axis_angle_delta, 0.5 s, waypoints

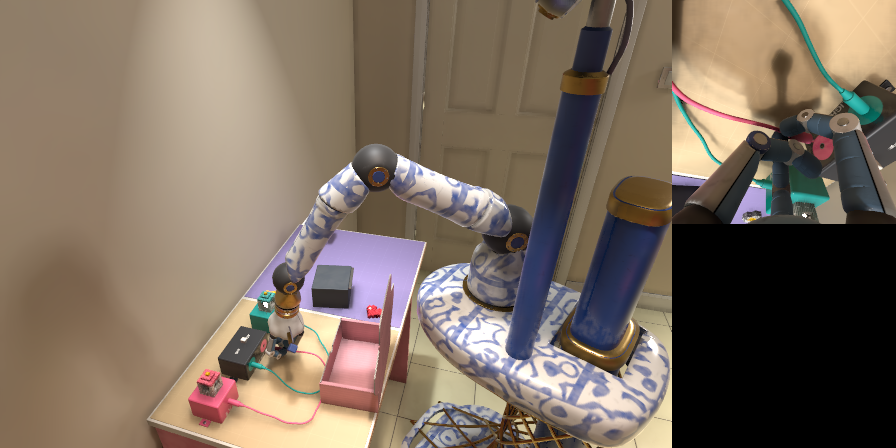R 431 378 31, 13 7 -99, 87 47 15, 14, tips 0 28 101, 8 0 129, -8 0 129. Base. Camera -244 846 892, 61 -61 -51, -73 -69 -4

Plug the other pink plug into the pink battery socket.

position: 1.1 0.6 0.0; rotation: 0.32 -0.59 -0.74 3.9; gripper: 1.0; thumb: 0.0 0.0 0.0; index: -1.4 -0.1 -1.0; middle: 1.4 -0.1 -1.0
base: 0.0 0.0 0.0
